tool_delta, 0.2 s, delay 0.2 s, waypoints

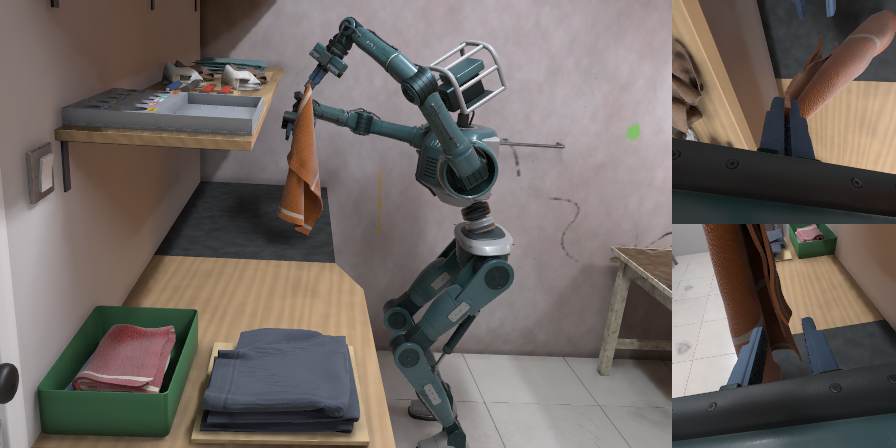R -110 385 2072, -7 36 -93, -99 -14 2, 36. L -67 207 1995, -56 83 -2, 77 51 -38, 3. Base. Camera 1516, 2 31 95, 100 -6 0

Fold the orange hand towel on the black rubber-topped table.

R500500505500500500501 L500500500500500500497 B500500500
